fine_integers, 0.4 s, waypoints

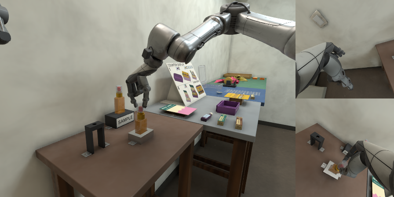R 588 -344 134, -11 4 -99, 90 -41 -12, 12, tips 15 29 134, 17 67 135, 7 49 68, -11 46 60. L 690 53 318, 0 0 -100, -100 0 0, 104, tips 9 10 133, 25 -112 135, 6 -113 135, -11 -113 131. Camera 446 204 292, 19 -95 -24, -98 -20 1
58760,-34448,13437,-25612,-16476,1026,1232,1508,2928,13396,1686,6691,13521,736,4870,6752,-1085,4634,6011,69043,5335,31841,-22228,22198,52,10370,877,994,13308,2488,-11243,13486,650,-11258,13531,-1132,-11321,13130

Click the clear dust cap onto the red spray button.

58329,-34331,12837,-25675,-16544,922,0,1681,4583,12929,1952,5023,12961,732,4873,6747,-1082,4552,6082,68991,5384,31876,-22232,22198,36,10370,876,994,13308,2488,-11243,13485,650,-11258,13530,-1132,-11321,13129
